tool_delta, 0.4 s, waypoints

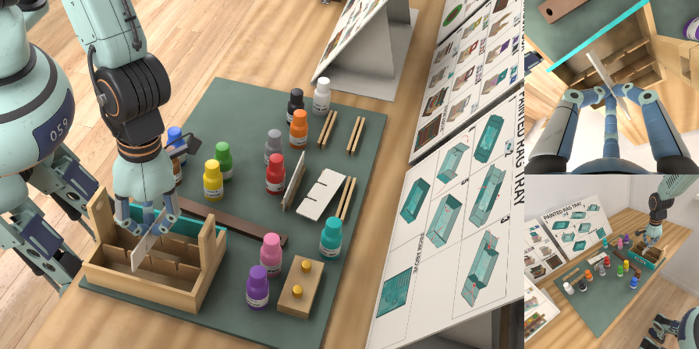R -161 709 578, -2 100 -8, 21 -8 -98, 2, tips 0 -9 146, 9 5 146, -8 3 145. Base. Camera 821, 1 72 70, 100 -2 0

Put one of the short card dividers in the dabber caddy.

R501498501500502498498t500503498i493496496m505500498 B500500500
